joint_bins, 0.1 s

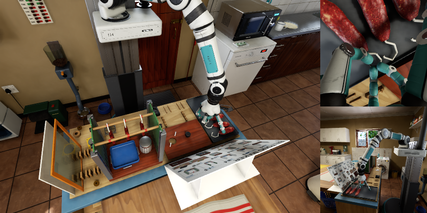R joints -37 75 73 -5 29 132, 553 365 31, 6 -1 -100, -1 -100 1, 14, tips 0 -15 132, 113 -36 129, 9 12 133, -9 12 133, -112 -36 130. Torso joints 987. Base. Camera 940 -98 757, -60 25 -76, 35 94 4

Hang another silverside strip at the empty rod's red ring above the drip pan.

128 129 127 128 128 128 22 128 128 128 128 128 128 128 128 128 128 128 128 128 128 128 128 128 128 128
